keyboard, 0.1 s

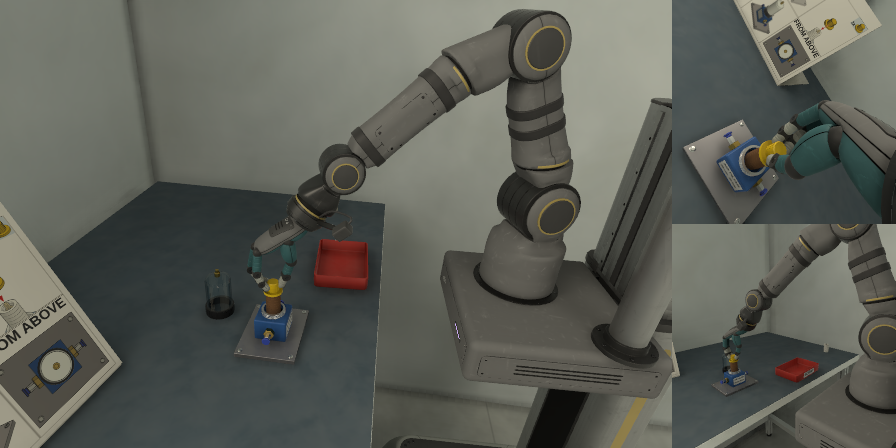R -79 413 583, 1 100 1, -98 2 -17, 11, tips 12 29 104, 19 52 105, 3 51 105. Base. Camera 1371, 2 46 89, 100 -5 0

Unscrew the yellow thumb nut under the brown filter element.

> q7 x11
